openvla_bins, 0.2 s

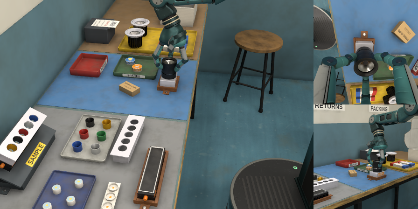R 45 -147 1307, -10 76 64, -79 -45 41, 49, tips 0 -33 151, 28 16 151, -29 17 152. Base. Camera 736, 0 -81 -59

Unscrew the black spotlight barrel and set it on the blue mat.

128 128 128 128 65 82 59 128 128 128 128 128 128 128 128 128 128 128 128
